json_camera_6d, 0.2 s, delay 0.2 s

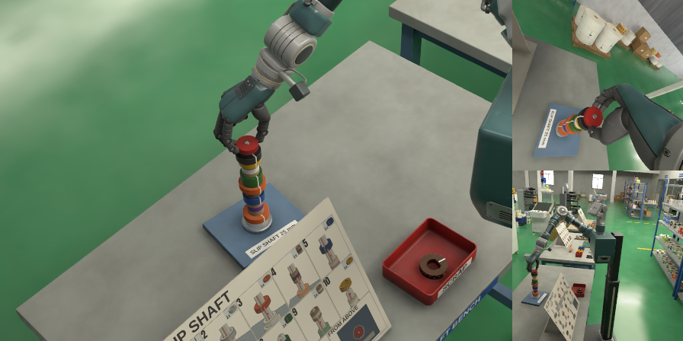R -18 -55 1611, 9 68 73, -95 27 -14, 33, tips 13 22 124, 23 71 125, 5 69 124, -10 43 56, -22 42 51. Base. Camera 1396, -8 -68 -73
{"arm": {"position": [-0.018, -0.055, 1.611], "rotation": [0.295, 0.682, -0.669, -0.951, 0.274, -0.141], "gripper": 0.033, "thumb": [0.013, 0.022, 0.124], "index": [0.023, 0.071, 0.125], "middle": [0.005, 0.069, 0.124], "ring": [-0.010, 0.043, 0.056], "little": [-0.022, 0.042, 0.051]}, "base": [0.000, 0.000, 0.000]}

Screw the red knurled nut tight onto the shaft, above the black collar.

{"arm": {"position": [-0.017, -0.054, 1.611], "rotation": [0.005, 0.736, -0.677, -0.996, 0.065, 0.062], "gripper": 0.018, "thumb": [0.021, 0.048, 0.117], "index": [0.022, 0.058, 0.122], "middle": [0.005, 0.061, 0.121], "ring": [-0.010, 0.043, 0.056], "little": [-0.022, 0.042, 0.051]}, "base": [0.000, 0.000, 0.000]}
